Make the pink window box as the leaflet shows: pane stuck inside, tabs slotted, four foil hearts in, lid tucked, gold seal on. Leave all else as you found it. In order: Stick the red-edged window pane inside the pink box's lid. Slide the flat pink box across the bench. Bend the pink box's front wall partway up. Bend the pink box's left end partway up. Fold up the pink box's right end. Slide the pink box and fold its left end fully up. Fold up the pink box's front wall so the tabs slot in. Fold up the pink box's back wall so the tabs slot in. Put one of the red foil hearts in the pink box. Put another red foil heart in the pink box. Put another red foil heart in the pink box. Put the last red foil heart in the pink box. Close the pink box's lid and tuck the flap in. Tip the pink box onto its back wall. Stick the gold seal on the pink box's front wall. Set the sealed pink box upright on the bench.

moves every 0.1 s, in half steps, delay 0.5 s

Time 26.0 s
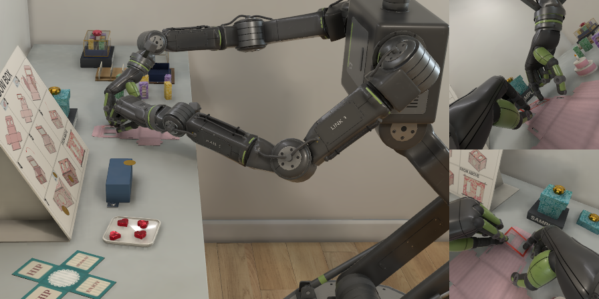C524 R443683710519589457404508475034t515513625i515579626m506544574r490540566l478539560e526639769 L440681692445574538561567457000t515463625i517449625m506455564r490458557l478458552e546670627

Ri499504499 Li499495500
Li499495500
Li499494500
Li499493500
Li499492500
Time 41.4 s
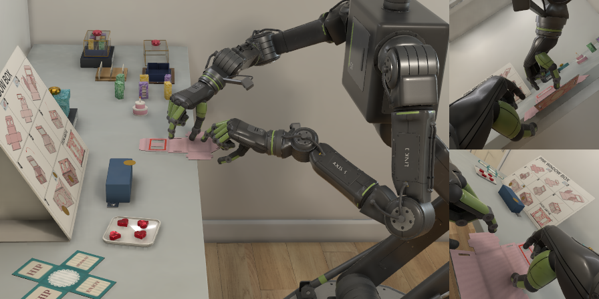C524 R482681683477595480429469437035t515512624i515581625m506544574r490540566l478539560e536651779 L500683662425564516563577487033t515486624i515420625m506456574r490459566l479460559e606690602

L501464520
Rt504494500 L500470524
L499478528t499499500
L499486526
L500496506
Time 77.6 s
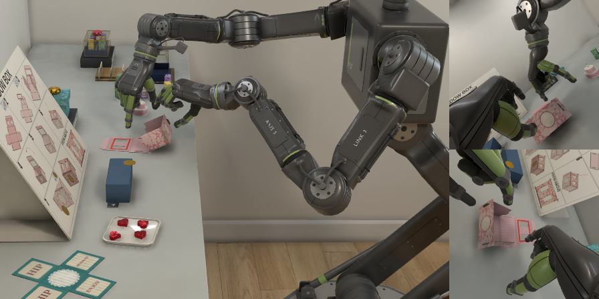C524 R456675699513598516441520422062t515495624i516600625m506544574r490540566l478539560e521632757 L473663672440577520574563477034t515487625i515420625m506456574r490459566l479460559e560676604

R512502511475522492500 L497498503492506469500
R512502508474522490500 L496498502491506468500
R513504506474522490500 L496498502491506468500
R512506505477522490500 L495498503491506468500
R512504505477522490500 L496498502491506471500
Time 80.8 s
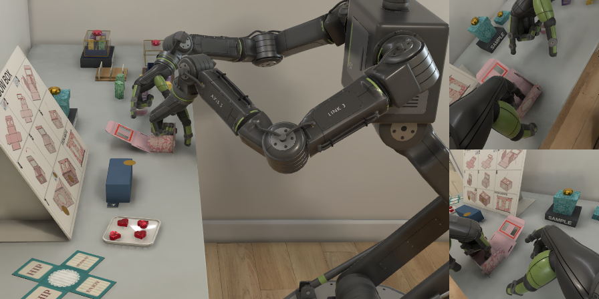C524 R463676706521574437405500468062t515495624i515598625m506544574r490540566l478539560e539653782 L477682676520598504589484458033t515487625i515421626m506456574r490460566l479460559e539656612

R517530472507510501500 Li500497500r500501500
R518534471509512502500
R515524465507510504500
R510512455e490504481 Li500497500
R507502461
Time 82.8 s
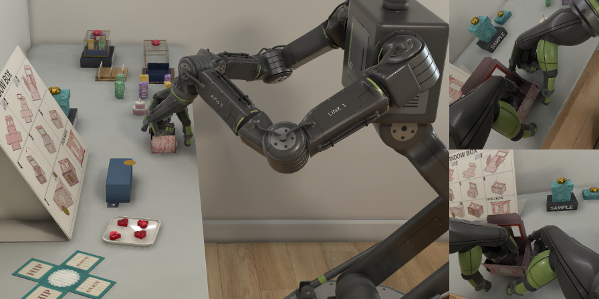C524 R472679688498567426400500503062t515495624i516599626m506544574r490540566l478539560e546664779 L477682675520598504589484458034t515487625i515420625m506456574r490460566l479460559e539656612

Li500496500
R502498501i499501500
hold
hold
R502498501496500499500t500506500i500497500
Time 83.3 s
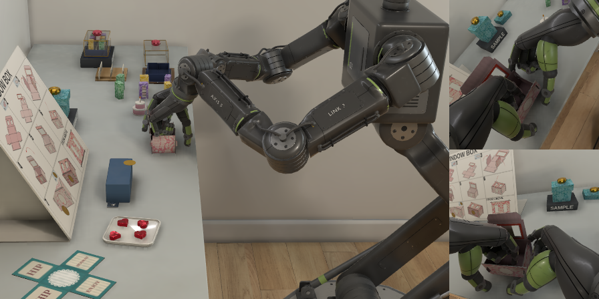C524 R471679688498567426400500502061t515495624i516597625m506544574r490540566l478539560e546664779 L477682675520598504589484458034t515487625i515420625m506456574r490460566l479460559e539656612

R502498501493500499500t500512500i500498500
R502498501t500512500
Rt500511500
Rt500512500 Li499496500
Rt500511500
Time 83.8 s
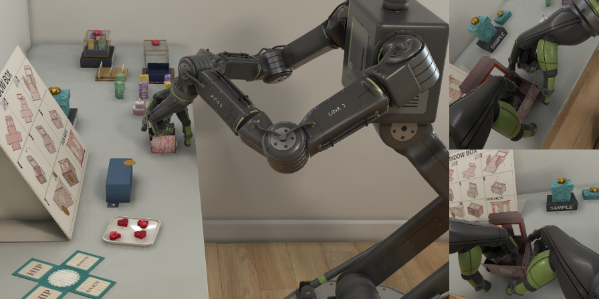C524 R471679688498567426400500502062t515495624i515599625m506544574r490540566l478539560e546664779 L477682676520598504589483458034t515487625i515420625m506456574r490460566l479460559e539656612

Rt500510500
Rt500508500
Rt500499499i500493501m500500499r500500499
Rt500502499i500488502m500500497r500500497l500500498 Li500496501
R500498500t501506499i501486502l501500497
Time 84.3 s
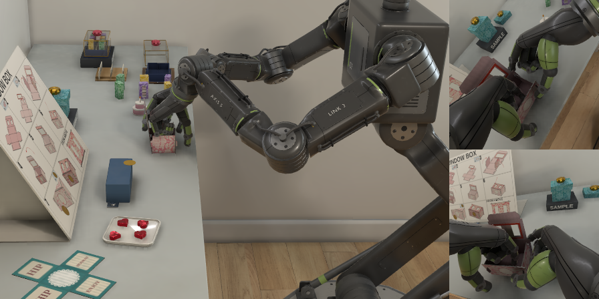C524 R471679688498565424400500502042t515514625i515597625m506544574r490540566l478539560e547665780 L477682676520598504589483458034t515487625i515420625m506456574r490460566l479460559e539656612

Rt500508499i500491501m500500497r500500497 Li501496501
Rt501510499i500492500m500500497r500500497l501501497 Ll500501501
Rm500500497r500500497
Rt501510499m500500497r500500497l500500498 L506504500i500495500
Rt501511498i500491500m500500497r500500497l500500498 L511496502499502504500
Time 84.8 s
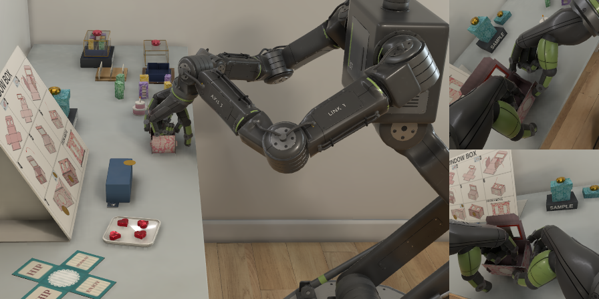C524 R471679688498565424400500503035t515518624i515591626m506544572r490540565l478539558e547665780 L477682676520598504589484457034t515487625i515420625m506456574r490460566l479460559e539656612

Rm500500497l500500498 L519484506499502510500
Rm500500497r500501497l500501498 L520472504500500516500i500500499
L518466500501500520500i500503500
Rt502511499i500491500m500501498l500501498 L514464496501500520500i500504500
Rr499501499 L511462496501500520500i500503500
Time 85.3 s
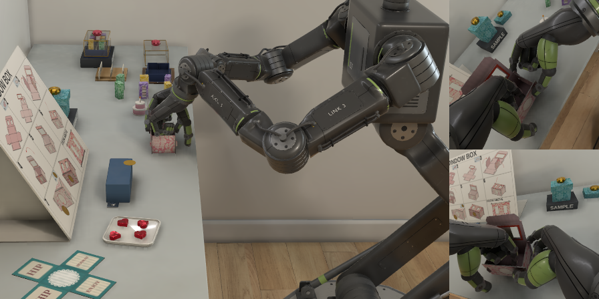C524 R471679688498565424400500502033t515519624i515589626m506544568r490540560l479540555e546665780 L477682676520598504589484458034t515487625i515418626m506456574r490460566l479461560e539656612

L510462498500500518500
L511462491500500518500
Rt499510498m500500499r500502499l500501500 L519464463501500517500
L523466435502502515500
L509470420505510512500
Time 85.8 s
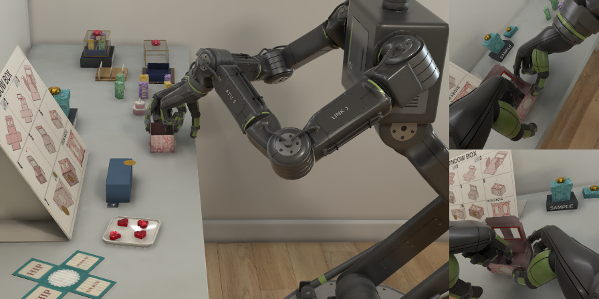C524 R471679688498565424400500502032t516520624i515588626m506544564r491541557l478541551e547665780 L481674676503600504590499457034t515487625i515419626m506456574r490460566l479461560e541658608

L489476421508518512500
L471480424511522512500
L464482431511522512500
L476488458506514508500
L492496485503506503500
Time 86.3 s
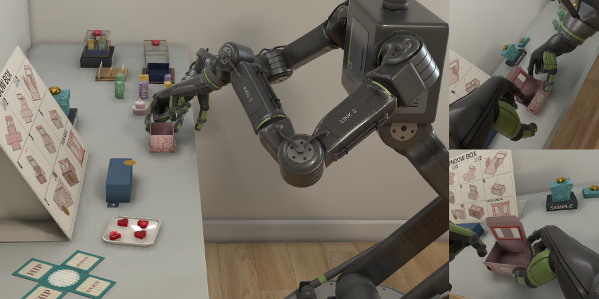C524 R471679688498565424400500502032t516520624i515588626m506545563r490543556l478542551e547665780 L484665666487599505589514456034t515487625i515420625m506456574r490460566l479461560e546657599

L500498500
hold
hold
hold
L503500503
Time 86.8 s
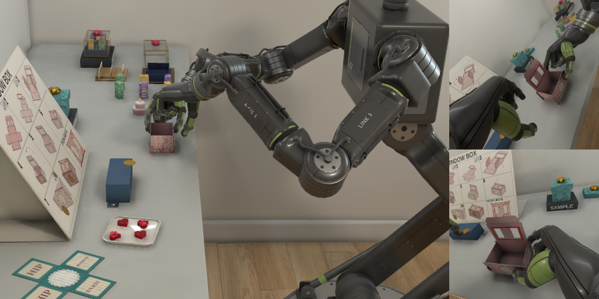C524 R471679688498565424400500503032t515520624i515588626m506545563r490543556l478542551e547665780 L477661650479597515579526444034t515487625i515420625m506456574r490460566l479461560e555655585

hold
hold
hold
Lt500501500i500499500
Lt501506501i500492501
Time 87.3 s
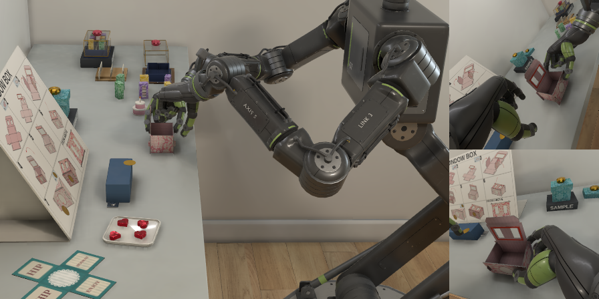C524 R471679688498565424400500502032t515520624i515588626m506545563r490543556l478542551e547665780 L477661650479597515578526444034t515487625i515420625m506456574r490460566l479461560e555655584

Lt501515501i500483501
Lt500521499i500480499
Lt500519497i501484497
hold
Li500496499
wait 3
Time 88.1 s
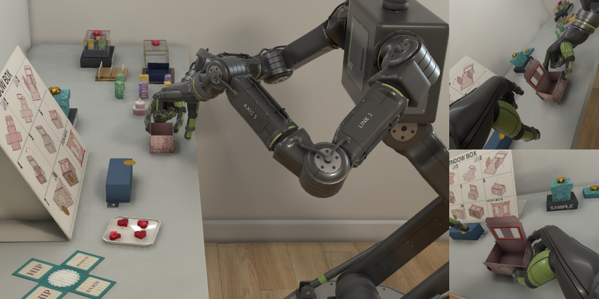C524 R471679688498565424400500502032t515520624i515588626m506545563r490543556l478542551e547665780 L477661651479597515578526444057t515501625i515403626m506456574r490460566l479461560e555655584

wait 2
L498498460492502501500t500484501i500511501
L491498420485502502500t500482499i500512501
L490498403483502504500t500484495i500512499
L490500403482502503500t500488488i500511489
L488500404482504503500t501489485i501513482
L487498406482504503500t501488488i501511485
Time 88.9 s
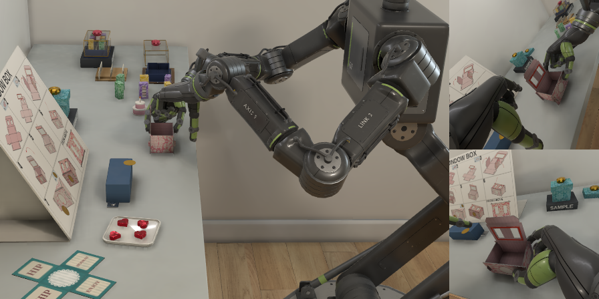C524 R471679688498565424400500502032t515520624i515588626m506545563r490543556l478542551e547665780 L477661651479597515578526444071t515512623i515396624m506456574r490460566l479461560e555655584

L488500407482502503500t501488494i501510493
L490502406482502503500t500495499i500502499
L490508406483502504500t500493498i501508497m500500498r500499498l500499498
L488512407483502504500t500499500i500505500m499500500r500499500l500499500
L488518407485502502500i500504500m500500501r500500501
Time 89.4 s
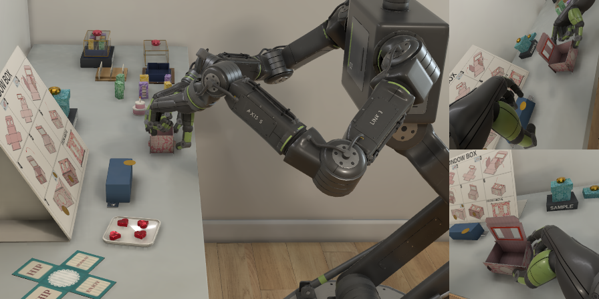C524 R471679688498565424400500502032t515520624i515589626m506545563r490543556l478542551e547665780 L474661626477597500576518438035t516487613i516419615m506456574r490460566l479461560e561649575

Rt502510498i500491500 L489520410485502502500t501500500m500500501l500500501
L489524410485502502500t501496498i501505498m500500499r500500499l500500499
L489526410486502504500t500499500i500501500m500500499r499500500l500501500
L489526413486502504500i500499501m500500501
Rt500509499i500490500 L491528420485502502500m500500501r500500501
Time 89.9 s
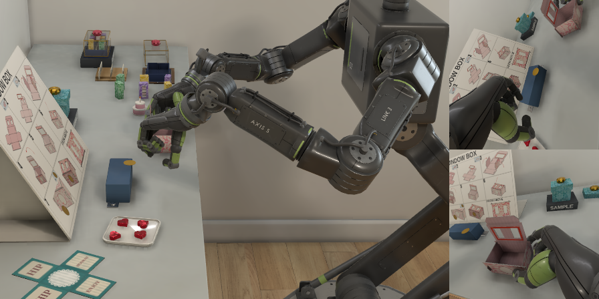C524 R471679688498565424400500502032t515520624i515589626m506545563r490543556l478542551e547665780 L471663599474596485574510434017t516475606i517430606m506456573r490459565l479461559e567645569

L494538447490502502500t500501500
L498546475
L501530493497500500500
L503508500
hold
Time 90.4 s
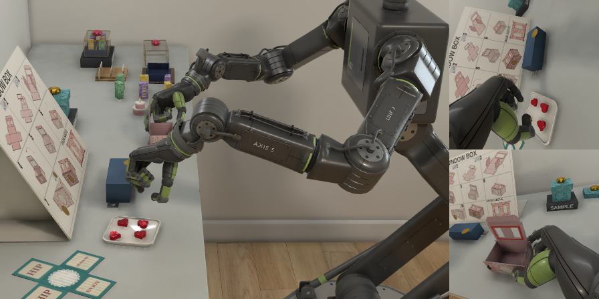C524 R471679688498565424400500502032t517521624i515589625m506545563r490543556l478542551e547665780 L467670573472592474573503432015t517474606i517432607m506457574r490460566l478461560e569643568

hold
hold
hold
Rt499510498 L500496503
hold
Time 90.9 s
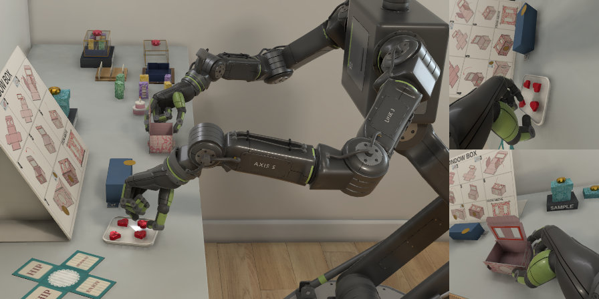C524 R471679688498565424400500502032t516520625i515588625m506545563r490543556l478542551e547665780 L466679565471591469572500431016t517475606i517431608m506457574r490460566l478461560e569645568

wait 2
L502508504
L503522505
L503526505
L503522503
L503518503
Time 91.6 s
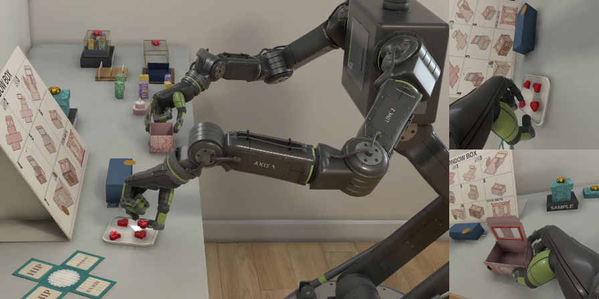C524 R471679688498565424400500502032t516520624i515588625m506545563r490543556l478542551e547665780 L466679565471591469572500431016t517475606i517431608m506457574r490460566l478461560e569645568

L502516501
L502510501
hold
hold
L503502503t502496502i501505500
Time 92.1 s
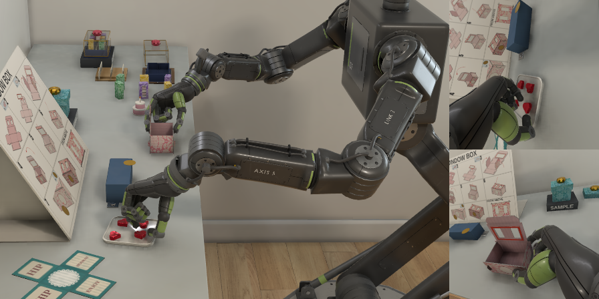C524 R471679688498565424400500502032t516520624i515588625m506545563r490543556l478542551e547665780 L467684565471591469572500431016t517475606i517431608m506457574r490460566l478461560e569647569

L507498504i500505500
Li500505500
Lt501497500i500505500
Li501505500
Lt502498500i501505500
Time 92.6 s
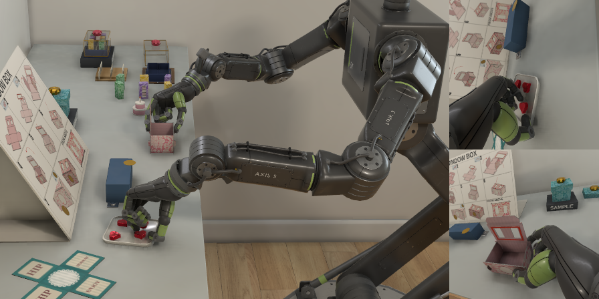C524 R472679688498565424400500502032t515520624i515588625m506545563r490543556l478542551e546665780 L467686565471591469572500431016t516475605i517431608m506457574r490460566l478461560e570648569

Lt501497500i501506500
Lt501497500i501505500
Lt500497500i500506500
Lt500496500i500505499
hold
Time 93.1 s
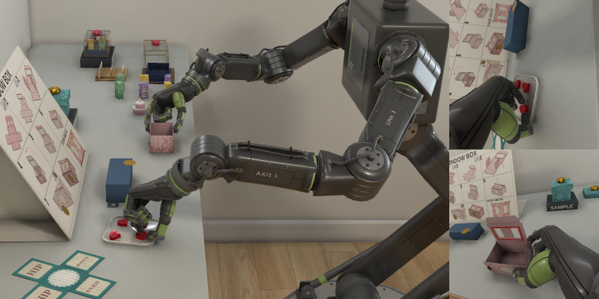C524 R471679688498565424400500502032t515520624i515588625m506545563r490543556l478542551e546665780 L468686566471591469572499431008t517470606i518438608m506457574r490460566l478461560e570648569

Lt500496500i500503500
Lt500497500
Lt500497500i500501500
Lt500496500
L502496501t500505500i499490500
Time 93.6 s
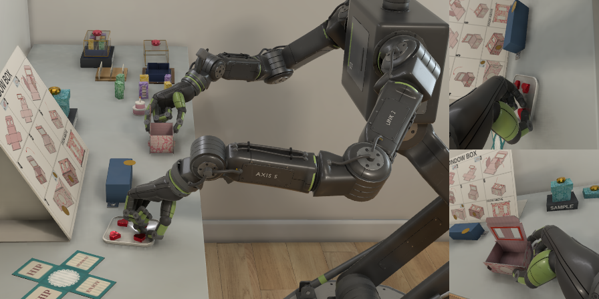C524 R471679688498565424400500502032t515520624i515588625m506545563r490543556l478542551e547665780 L467686566471591469572500431000t517466606i519447608m506457574r490460566l478461560e570648569

L502494501t500512500i498483499
L502490501t500513501
L502488501t500510501i499491500
L502488501t500505500
L502484504t500502499
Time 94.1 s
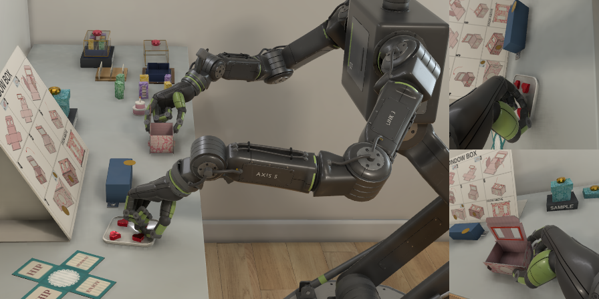C524 R471679688498565424400500502032t515520624i515588625m506545563r490543556l478542551e547665780 L467686566471591469572500431000t517462607i519448608m506457574r490460566l478461560e571648569

L502476504
L502468501
L502466501
L502478501
hold
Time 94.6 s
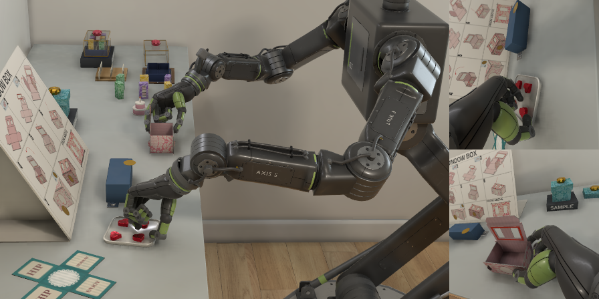C524 R471679688498565424400500502032t515520624i515588625m506545563r490543556l478542551e547665780 L468684565471591469572500431016t517475607i517431608m506457574r490460566l478461560e570647568

hold
L501496498500488500500
L500496494500478500500
L500498494500474500500e504494495
L500498494500472500500
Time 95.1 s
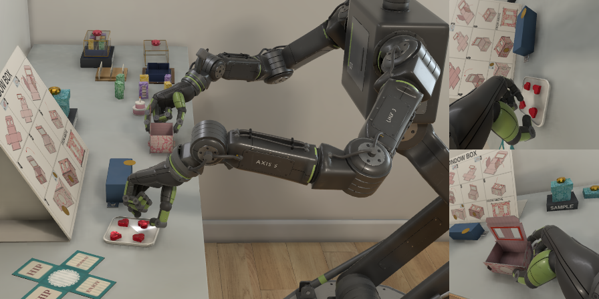C524 R471679688498565424400500502032t515520624i515588625m506545563r490543556l478542551e547665780 L467678566471591469572500431017t517475606i517431608m506457574r490460566l478461560e570645568

L500496494499472502500
L500496494499474502500
L500496497500484500500
hold
hold
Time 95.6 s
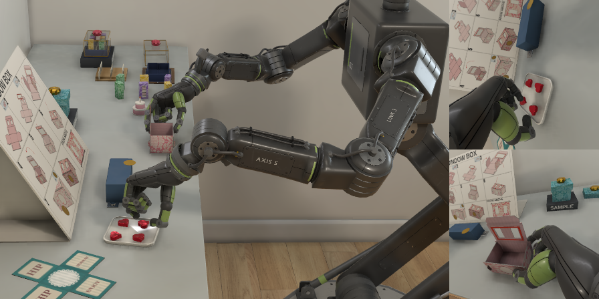C524 R471679688498565424400500502032t515520624i515588625m506545563r490543556l478542551e547665780 L467678564476591466581500441017t517475606i517431608m506457574r490460566l478461560e570645567

hold
L503516503
L502532504
L502536504
L500526503
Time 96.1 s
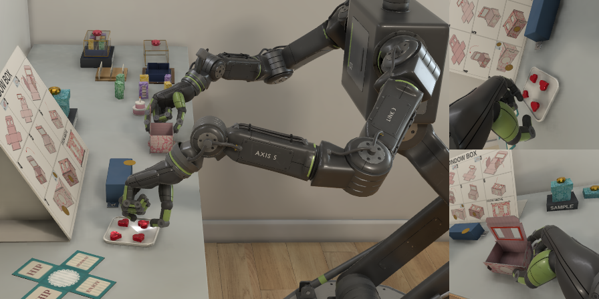C524 R471679688498565424400500502032t515520624i515588625m506545563r490543556l478542551e546665780 L467678563482591462590500457017t517475606i517431608m506457574r490460566l478461560e570645567

L503514503
hold
L502500501
hold
Lt501495501i500505500
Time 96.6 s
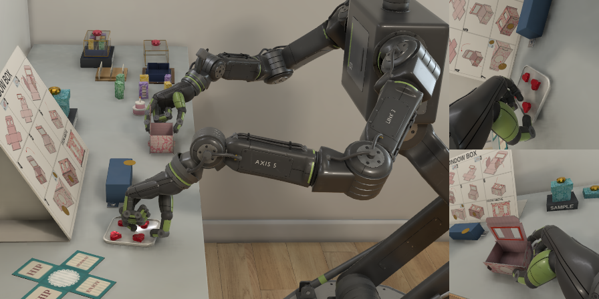C524 R471679688498565424400500502032t515520624i515588625m506545563r490543556l478542551e546665780 L467684563482591462590500456017t517475606i517431608m506457574r490460566l478461560e571647568

hold
Lt501496500i501505500
Lt501498500i501505500
Li501505500
Lt501498500i500505500
Lt501497500i500505500
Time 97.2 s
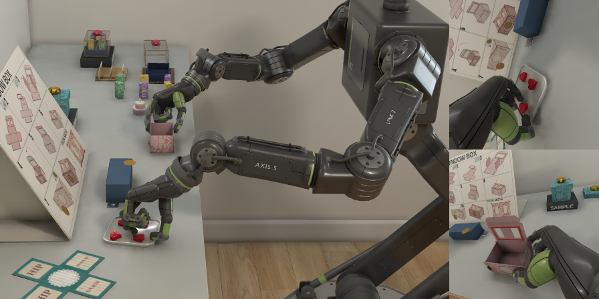C524 R471679688498565424400500502032t515520624i515589625m506545563r490543556l478542551e546665780 L467685563482591462590500456014t516473606i517433608m506457574r490460566l478461560e571647568

L503498503t500496500i500505500
Lt501496501i501505500
L502496501t501496500i501505499
Lt500501500i500501499
Lt500499498i500502498m500500499r500500498l501499499
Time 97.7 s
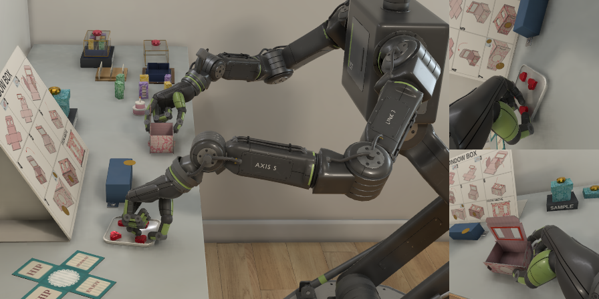C524 R471679688498565424400500502032t515520624i515588625m506545563r490543556l478542551e546665780 L467686563482591462590499456006t517470606i518440608m506457574r490460566l478461560e571647568

Lt500498498i500503498m500500497r500500497l501500497
Lt500496499r500500497l501500497
Lt500498500m500500497r500500497l501500497
Li500501501m500500497r500500497l500500497
Li500501501m500500497l500499498
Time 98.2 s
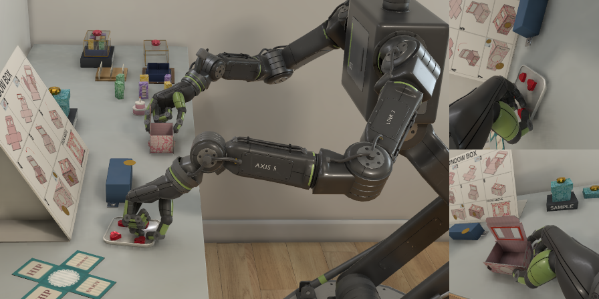C524 R471679688498565424400500502032t515520624i515588625m506545563r490543556l478542551e546665780 L467686563482591462590500456000t518466606i519446607m506457574r490460566l478461560e571648568

Lt500496501i500500501m500500504r500500504l500500504
Li500500501
Lt500496501
Lt500498500
Lt500498498i500503498m500500499r500500499l500500499
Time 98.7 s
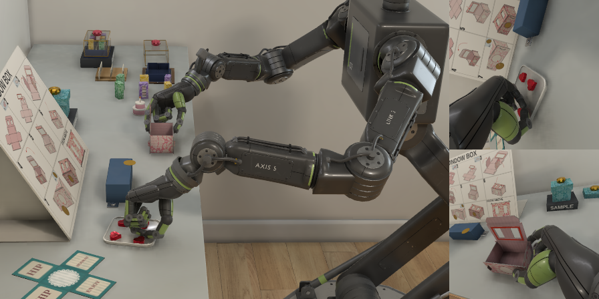C524 R471679688498565424400500502032t515520624i515589625m506545563r490543556l478542551e546665780 L467686563482591462590500456000t518463605i519449607m506457569r490460561l479461555e571648568

Lt500498498m500500497r500500498l500500498
L502496501m500500498
L502494501t500502500i500498500
L502490501t500508501i499489501m500500502r500500501l500500501
L503490503t500512500i498483500r500500502l500500502
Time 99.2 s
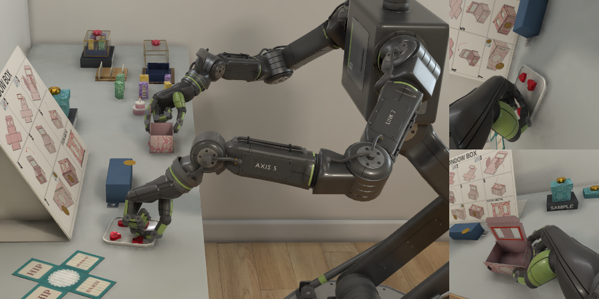C524 R471679688498565424400500502032t515520624i515589625m506545563r490543556l478542551e546665780 L467686563482591462590500456000t518460607i519448608m506457574r490460566l479461560e571648568

L503488503t500511500i498485500m500500502
L502484501t500508501
L500478503t500504500
L500470503
L502466501
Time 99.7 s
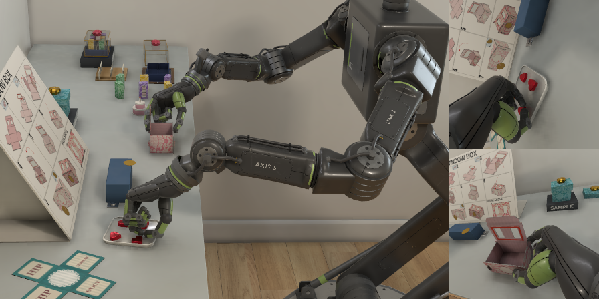C524 R471679688498565424400500502032t515520624i515588625m506545563r490543556l478542551e546665780 L467685563482591462590500456000t517465606i519442608m506457573r490460564l479461558e571647568

L502476501
L503490503
hold
hold
L503498518500486500500
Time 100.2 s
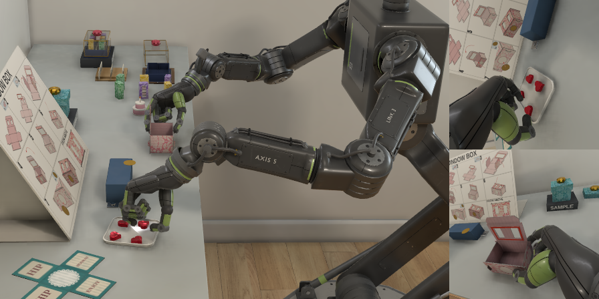C524 R471679688498565424400500502032t515520624i515588625m506545563r490543556l478542551e546665780 L467680563482591462590500456016t517475606i517431608m506457574r490460566l479461560e571646568

L504498535500472500500
L504498544499466502500
L506496542499466502500
L504496541500466500500
L504494538500468500500
L502496525500480500500
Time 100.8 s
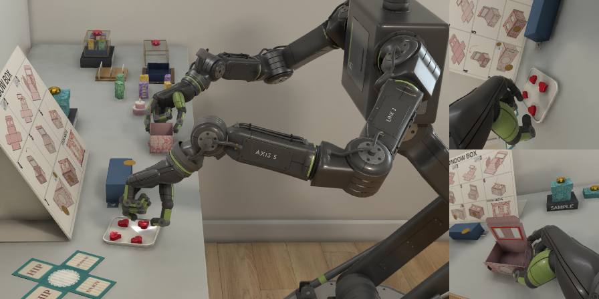C524 R471679688498565424400500502032t515520624i515589625m506545563r490543556l478542551e546665780 L468678564484591462592500460017t517475606i517431608m506457574r490460566l479461560e570645568

hold
hold
hold
hold
L502508504500504500500
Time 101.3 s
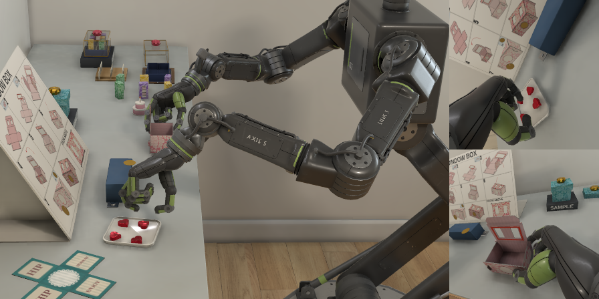C524 R471679688498565424400500502032t515520624i515588625m506545563r490543556l478542551e546665780 L469678575496591458600500491017t517475606i517431608m506457574r490460566l479461560e565649572

L502520507500508500500
L503526505500508500500
L502522504499506502500
L502520504
L503516503
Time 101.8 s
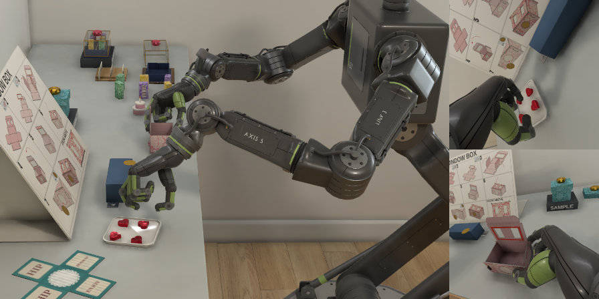C524 R471679688498565424400500502032t515520624i515589625m506545563r490543556l478542551e546665780 L469678576497591458600500493017t517475606i517431608m506457574r490460566l479461560e565649573

L502508501
hold
hold
Lt500495500i500505500
hold
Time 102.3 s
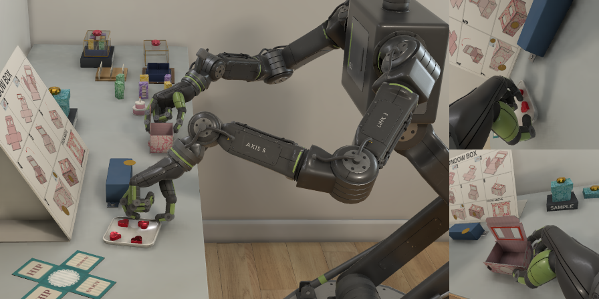C524 R471679688498565424400500502032t515520624i515588625m506545563r490543556l478542551e546665780 L469685577495591458599500488017t517475606i517431608m506457574r490460566l479461560e566652573

Li501505500
Li501505500
Li500505500
Lt500499500i500505500
Lt501500500i500502499
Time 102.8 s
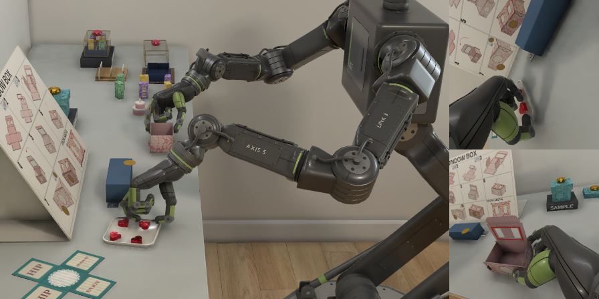C524 R471679688498565424400500502032t515520624i515588625m506545563r490543556l478542551e546665780 L469685577495591458599500488013t517473606i517433608m506457574r490460566l479461560e567652573

Lt501497499i501504498m500500497r500500498l500500498
Lt500496500i500505500m500500501r499500500l501500500
Li500504501m500500501r500500501
Lt499496501i500504501l500500501
Li501505500
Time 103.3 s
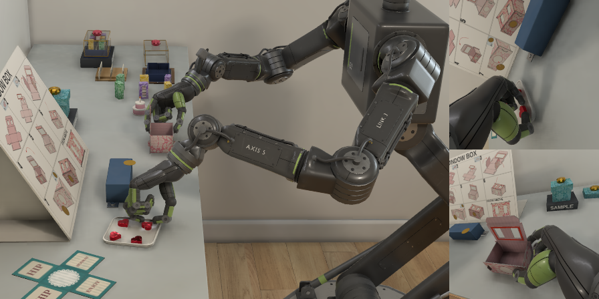C524 R471679688498565424400500502032t515520624i515588625m506545563r490543556l478542551e546665780 L469686577495591458599500488006t517469606i518440608m506457574r490460566l479461560e567652573

Lt500497500
Lt500497500
Lt501497500
Lt500496500
Lt500495500
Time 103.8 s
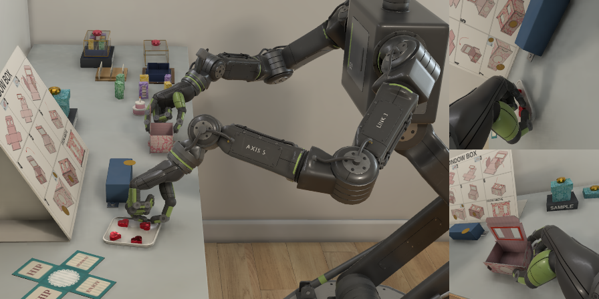C524 R471679688498565424400500502032t515520624i515588625m506545563r490543556l478542551e546665780 L469686577495591458599500488000t517465606i519446608m507457574r490460566l479461560e567652573

Lt500499499i500502499
Lt501497497i501504497m500500498r500500498l500500498
Lt501496497i501505497m500500497r500500497l501500497
Lm500500497
L502496501t501498499i500502499
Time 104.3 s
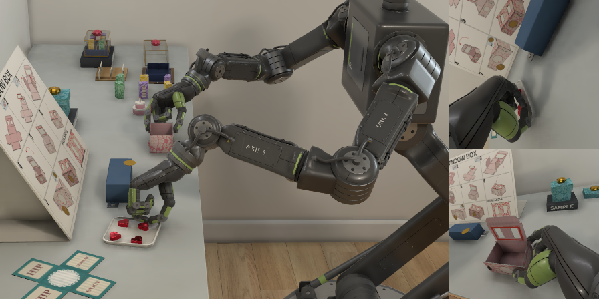C524 R471679688498565424400500502032t515520624i515588625m506545563r490543556l478542551e546665780 L469686577495591458599500488000t517461607i520449608m507457574r490460566l478461560e567652573

L502492501t500505501i499494500m500500501r500500501l500500501
L502490501t500510500i498485500m500500503r500500502l500500502
L503490503t499512499i498483500
L503486503t500510500i498488501r500500502l500500502
L502480501t500507500l500500501
